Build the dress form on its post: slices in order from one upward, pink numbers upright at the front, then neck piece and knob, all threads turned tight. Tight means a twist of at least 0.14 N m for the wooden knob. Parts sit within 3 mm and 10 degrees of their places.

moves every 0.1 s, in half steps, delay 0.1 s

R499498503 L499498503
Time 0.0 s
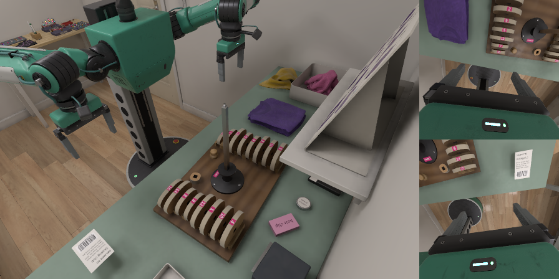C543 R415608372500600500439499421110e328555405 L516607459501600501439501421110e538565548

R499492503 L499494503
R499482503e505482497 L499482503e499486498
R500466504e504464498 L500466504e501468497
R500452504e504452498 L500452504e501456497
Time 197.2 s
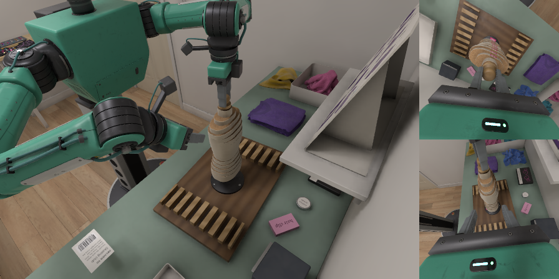C543 R485595361543567560581500442059e373587324 L507594393499600497537503593028e522560485

L502502510499560498500
L502502510499578498500
L502502510502578499500
L502502510502566499500
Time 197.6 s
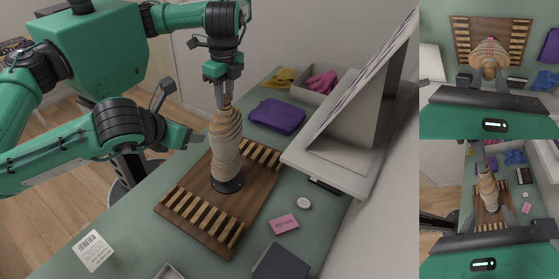C543 R485595361543567560581500442059e374587324 L507594393500600497574502567028e522560485

L502502510500550500500e499500498
L502502510502538499500e498500496
L504502509502522499500
hold
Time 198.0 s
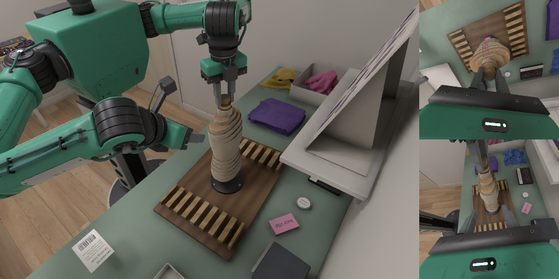C543 R485595361543567560581500442059e374587324 L507594393499600497592502540028e522560485

hold
hold
L500498504500500500500
hold
hold
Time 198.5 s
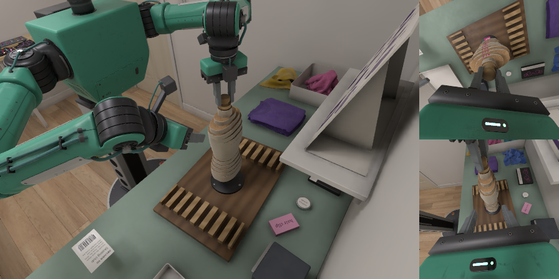C543 R485595362543567560581500442059e374587324 L507594393499600497592502538028e522561485

hold
L499498503
hold
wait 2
L499498503500500500510
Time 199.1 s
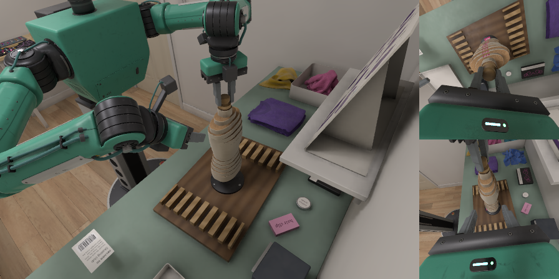C543 R485595362543568560581500442059e374587324 L507594393499600497592502538028e522561484

hold
hold
L501500506500484500500
L503500512500464500500
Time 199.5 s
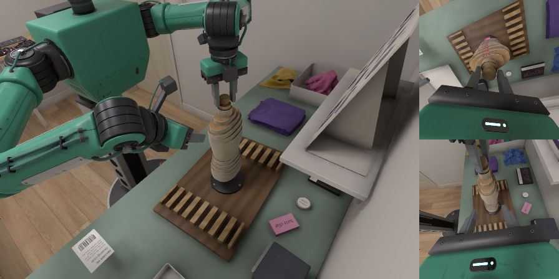C543 R485595362543567560581500442059e373587324 L507594393499600498592502539038e522561484

L503500512500452500500
L501500506500450500500
L499500503500464500500
L501500502
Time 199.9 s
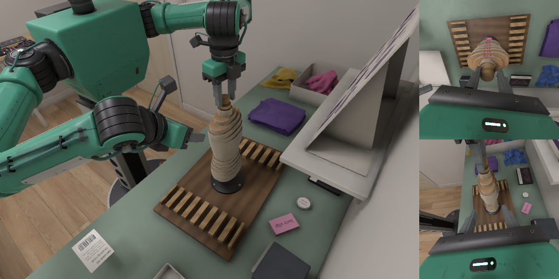C543 R485595362543568560581500442059e373587324 L508595394500600497573502569038e522561485

hold
L502500504500500500480
hold
L503500507
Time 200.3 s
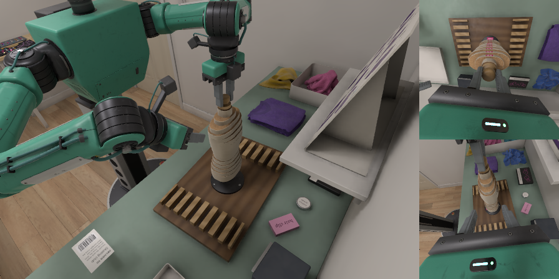C543 R485595361543567560581500442059e373587324 L507594393499600497572502570029e522561485

hold
L503502507500502500500
L503502507500514500500
L504502509500530500500e499498498
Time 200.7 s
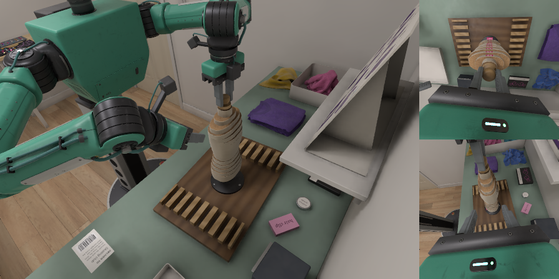C543 R485595361543567560581500442059e374587324 L507594393499600497574502567028e522561485

L504502509500540500500
L504502509499542498500
L504502509499536498500
L504502509500528500500
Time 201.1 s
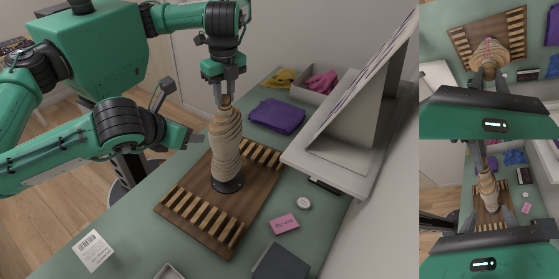C543 R485595361543567560581500442059e374587324 L507594393500600497588502547028e522560485

L504502509502518499500
hold
hold
L500498504500500500500
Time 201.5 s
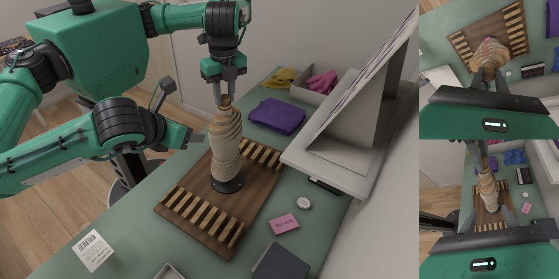C543 R485595361543567560581500442059e374587324 L507594393499600497592502538028e522561485

hold
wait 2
L499498503
hold
hold
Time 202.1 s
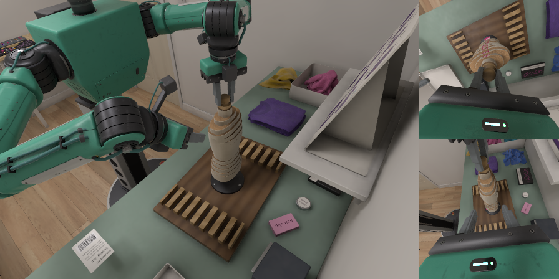C543 R485595362543567560581500442059e374587324 L507594393499600497592502539028e522561485

hold
hold
L499498503500500500518
hold
hold
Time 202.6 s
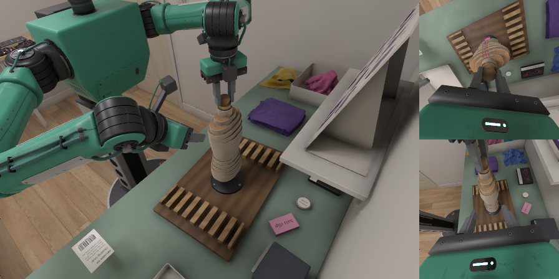C543 R485595362543568560581500442059e374587324 L507594393499600497592502539041e522561484

hold
L498498505
hold
hold
hold
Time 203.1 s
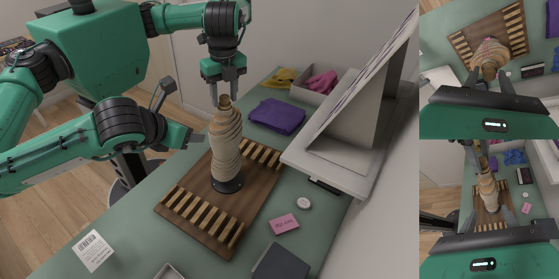C543 R485595362543568560581500442059e373587324 L507594393499600497592502538046e522561484

L503486505500502500503
L504470509500502500515
L503442516e495458509
L499426527500500500516e494436520
L493434556e505446544
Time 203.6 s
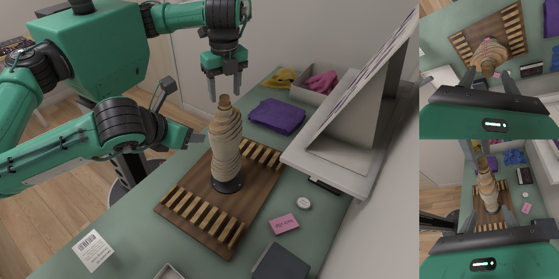C543 R486595361543567560581500442059e373587324 L508588394499600498593502538061e522557485

L488458585500500500515e516456572
L490478604e521472589
L489488606500500500513e521490589
L488494603e520502586
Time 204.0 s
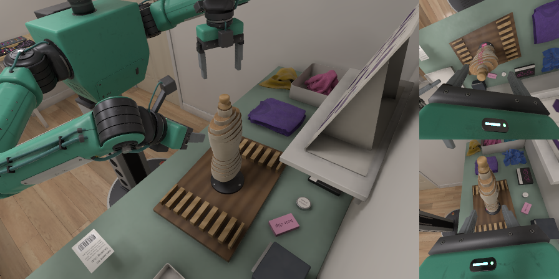C543 R485595362543567560581500442059e374587324 L506578410500600497593501538092e524546500

L488492594500500500505
L490494573
L492496545
L497498521
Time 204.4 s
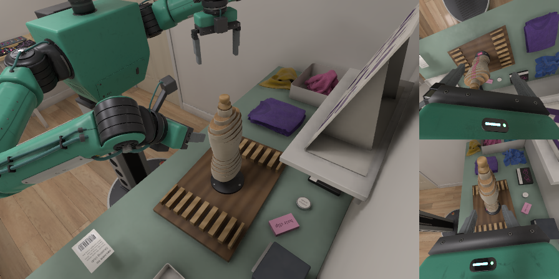C543 R485595362543568560581500442059e373587324 L504577428500600497593501538110e527547517

hold
L499500503
hold
hold
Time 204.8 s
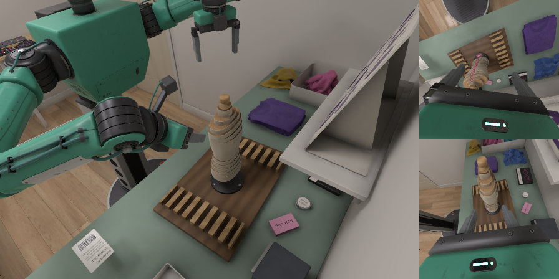C543 R486595362543568560581500442059e374587324 L503577431500600497593501538110e528547519

hold
R499498503
hold
hold
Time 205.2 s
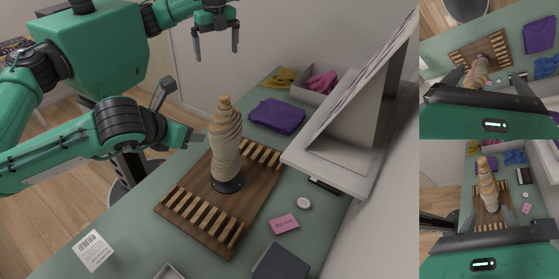C543 R485595362543568560581500442059e374587324 L503577431500600497593501538110e528547519

hold
hold
hold
hold
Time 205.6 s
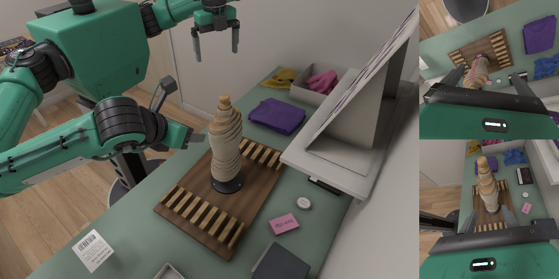C543 R486595362543568560581500442059e374587324 L503577431500600497593501538110e528547519

done
